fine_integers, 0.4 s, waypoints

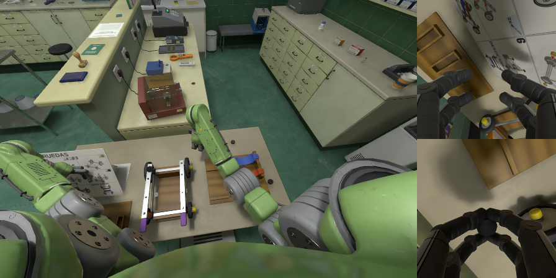R 496 -17 137, 2 1 -100, -88 47 -2, 0, tips 19 -6 146, 18 6 145, -18 7 146, -18 -5 146. L 355 523 168, -8 -13 -99, 84 -54 0, 38, tips 18 27 146, 18 -27 146, -18 -27 146, -18 27 147. Base. Head -8 56. Camera 103 -8 791, 55 -8 -83, -14 -99 0
49585,-1710,13732,-16054,26684,-16,0,1877,-596,14555,1842,622,14541,-1842,708,14584,-1842,-470,14614,35516,52303,16751,26831,14632,-2125,3834,1842,2740,14622,1842,-2694,14634,-1842,-2713,14647,-1843,2721,14690,0,0,0,-1396,9791

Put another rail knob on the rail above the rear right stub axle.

45194,3765,16049,-19958,24067,-54,0,1847,59,14245,1842,-498,13989,-1842,-481,14064,-1842,762,14001,35525,52310,16754,26830,14633,-2119,3898,1842,2741,14617,1842,-2700,14629,-1842,-2756,14628,-1842,2714,14695,10,-9,-1,-1382,9790
